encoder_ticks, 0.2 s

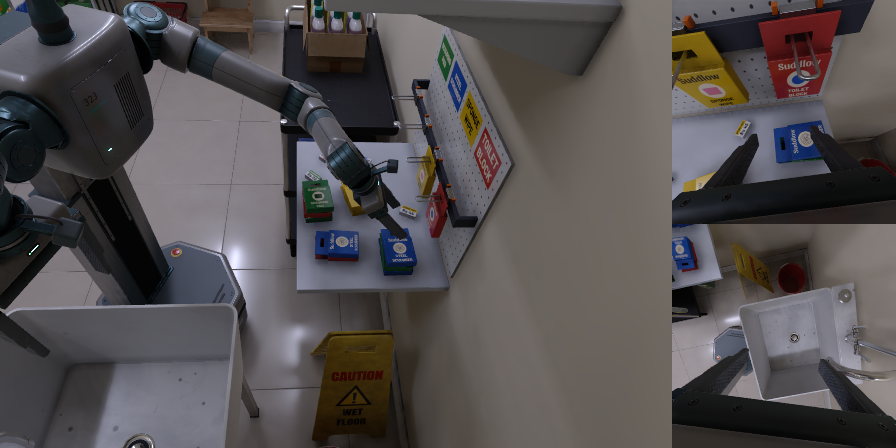R joints 2 114 21 118 -58 97 -146, 388 -464 405, 0 0 -100, 0 -100 0, 128. L joints 67 12 -63 79 26 -96 72, 815 93 135, 56 22 -80, 36 -93 0, 94. Torso joints 766. Base. Camera 803 -638 974, -13 61 -78, 96 28 7
2074,3345,2283,3396,1389,3152,392,128,2809,2187,1330,2951,2344,960,2869,94,766,0,0,2048

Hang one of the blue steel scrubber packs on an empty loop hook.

2075,3345,2284,3397,1391,3151,394,128,2852,2084,1395,2738,2490,934,2788,97,767,0,0,2048
